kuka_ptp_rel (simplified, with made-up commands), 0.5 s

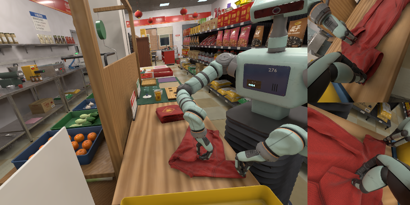R joints 68 25 -62 82 106 -99 -21, 460 -19 848, 18 -35 -92, -41 82 -40, 0, tips 13 35 102, 17 47 104, 3 46 104. L joints 28 52 -38 126 68 -76 32, 391 137 850, 0 1 -100, -64 77 1, 0, tips 10 -38 105, 18 -38 104, 2 -40 107. Torso joints 255. Base. Camera 840 373 1333, -39 -84 -37, -89 45 -10

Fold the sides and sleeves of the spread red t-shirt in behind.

R: PTP_REL {A1 -1.15, A2 0.26, A3 0.59, A4 -0.67, A5 -0.19, A6 0.98, A7 -1.51}
R: GRIP(0.3)
